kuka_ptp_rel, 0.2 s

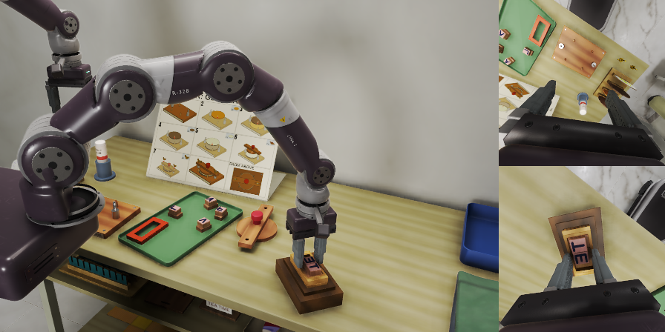R joints 57 51 20 74 1 34 -93, 321 -581 80, 1 0 -100, -58 81 -1, 38. L joints -16 20 10 98 0 52 28, 443 74 297, 0 0 -100, -20 98 0, 94. Torso joints 747. Base. Camera -508 -716 715, 85 28 -44, 32 -95 1

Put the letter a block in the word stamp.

R: PTP_REL {A1 -0.14, A2 -1.55, A3 -0.31, A4 0.76, A5 -0.02, A6 1.10, A7 0.16}
